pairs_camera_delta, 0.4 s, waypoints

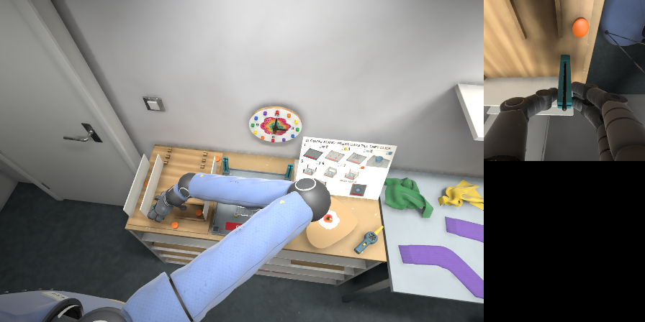R -382 213 1261, -54 32 78, -24 83 -51, 18, tips 0 -20 176, 15 20 178, -15 21 178. Base. Camera 1312, 0 -53 -85

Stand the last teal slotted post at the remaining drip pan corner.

position x=+1 y=-2 z=-4 grip=-16 thumb thumb_x=+0 thumb_y=+24 thumb_z=-11 index index_x=+0 index_y=-18 index_z=-8 middle middle_x=+0 middle_y=-18 middle_z=-7 | base forward=+0 left=+0 turn_left=+0.0
